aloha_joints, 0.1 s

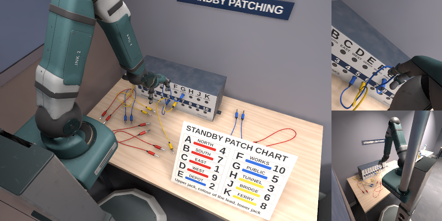R joints 14 28 141 -28 0, 470 -84 255, 4 -1 -100, 97 -23 4, 96, tips 15 -12 123, 23 113 121, 4 88 125. Torso joints 792. Base. Camera -154 -431 963, 58 30 -76, 41 -91 -5
[0.238, 0.483, 2.460, -0.485, -0.005, 1.00, 0.015, -0.012, 0.123, 0.023, 0.113, 0.121, 0.004, 0.088, 0.125, 0.792, 0.000, 0.000, 0.000]

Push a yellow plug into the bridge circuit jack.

[0.222, 0.433, 2.478, -0.453, 0.000, 1.00, 0.015, -0.013, 0.123, 0.023, 0.117, 0.119, 0.004, 0.088, 0.125, 0.792, 0.000, 0.000, 0.000]
